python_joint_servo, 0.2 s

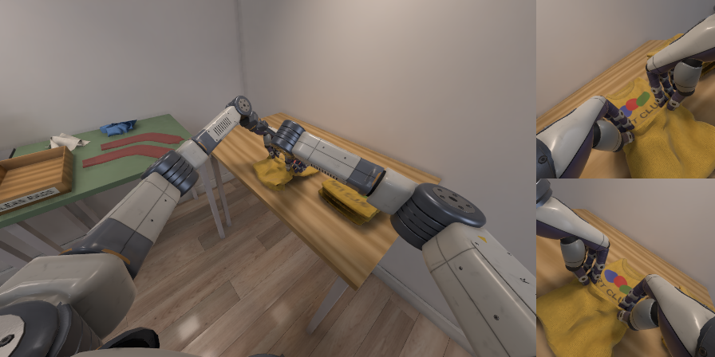R joints 83 -2 -78 70 38 -88 94, 664 105 61, 14 18 -97, 92 -39 6, 1, tips 15 38 125, 20 54 127, 5 54 125, -13 46 121, -28 49 109. L joints 78 24 -52 42 91 -77 -35, 727 180 61, -12 -19 -97, -65 76 -7, 0, tips 16 -38 125, 23 -52 126, 5 -53 126, -13 -47 122, -27 -49 109. Torso joints 533. Base. Head 17 40. Camera 131 25 454, 73 23 -64, 30 -96 0
right.servo_j([1.448, -0.033, -1.361, 1.215, 0.661, -1.541, 1.641])
right.gripper.move(0.001)
right.move_thumb(0.015, 0.038, 0.125)
right.move_index(0.020, 0.054, 0.127)
right.move_middle(0.005, 0.054, 0.125)
right.move_ring(-0.013, 0.046, 0.121)
right.move_little(-0.028, 0.049, 0.109)
left.servo_j([1.361, 0.417, -0.900, 0.736, 1.592, -1.343, -0.609])
left.gripper.move(0.000)
left.move_thumb(0.016, -0.038, 0.125)
left.move_index(0.023, -0.052, 0.126)
left.move_middle(0.005, -0.053, 0.126)
left.move_ring(-0.013, -0.047, 0.122)
left.move_little(-0.027, -0.049, 0.109)
torso.move(0.533)
base.move(0.000, 0.000, 0.000)
head.move(0.301, 0.701)

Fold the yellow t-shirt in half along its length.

right.servo_j([1.485, -0.040, -1.408, 1.239, 0.685, -1.551, 1.685])
right.gripper.move(0.000)
right.move_thumb(0.018, 0.063, 0.115)
right.move_index(0.019, 0.038, 0.121)
right.move_middle(0.005, 0.047, 0.122)
right.move_ring(-0.012, 0.045, 0.120)
right.move_little(-0.028, 0.050, 0.109)
left.servo_j([1.336, 0.468, -0.881, 0.827, 1.604, -1.334, -0.583])
left.move_thumb(0.017, -0.063, 0.115)
left.move_index(0.020, -0.039, 0.121)
left.move_middle(0.005, -0.046, 0.123)
left.move_ring(-0.012, -0.048, 0.121)
head.move(0.299, 0.701)
